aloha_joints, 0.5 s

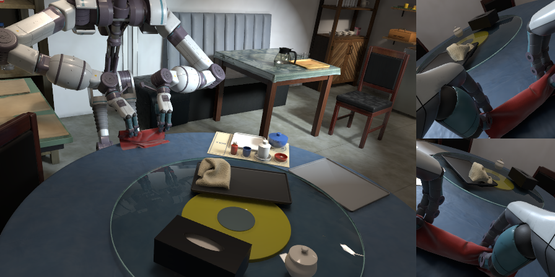R joints 94 54 -107 127 13 -59 100, 584 -104 66, 9 19 -98, 99 7 11, 1, tips 22 51 151, 30 74 155, 6 70 153. L joints 54 40 -61 126 10 -79 69, 582 43 66, 9 -12 -99, -99 4 -10, 0, tips 21 -52 151, 30 -70 154, 6 -69 152. Torso joints 483. Base. Camera 2048 -608 794, -76 48 -43, 49 86 9
[0.943, 0.703, -1.071, 2.204, 0.182, -1.383, 1.212, 0.00, 0.021, -0.052, 0.151, 0.030, -0.070, 0.154, 0.006, -0.069, 0.152, 1.636, 0.943, -1.874, 2.224, 0.235, -1.031, 1.738, 0.01, 0.022, 0.051, 0.151, 0.030, 0.074, 0.155, 0.006, 0.070, 0.153, 0.483, 0.000, 0.000, 0.000]

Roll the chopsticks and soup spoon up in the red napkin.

[0.956, 0.700, -1.059, 2.207, 0.214, -1.397, 1.203, 0.00, 0.023, -0.062, 0.147, 0.029, -0.061, 0.150, 0.007, -0.067, 0.152, 1.658, 0.942, -1.867, 2.225, 0.292, -1.035, 1.713, 0.00, 0.023, 0.062, 0.148, 0.030, 0.062, 0.151, 0.006, 0.067, 0.152, 0.483, 0.000, 0.000, 0.000]
